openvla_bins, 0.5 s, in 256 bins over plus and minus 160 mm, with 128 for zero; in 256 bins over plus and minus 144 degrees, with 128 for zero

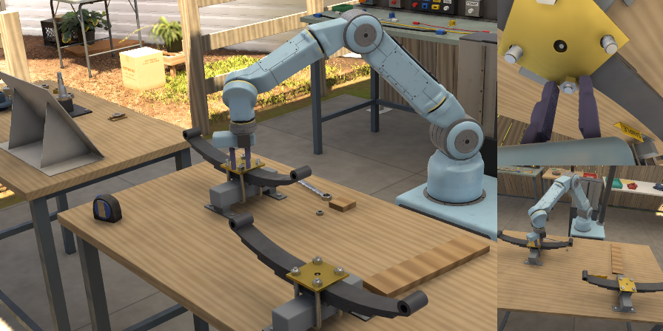R -7 -5 1889, 6 93 37, 100 -7 -1, 25. Camera 824, -7 -93 -37

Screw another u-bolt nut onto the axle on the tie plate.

123 126 133 125 85 111 88
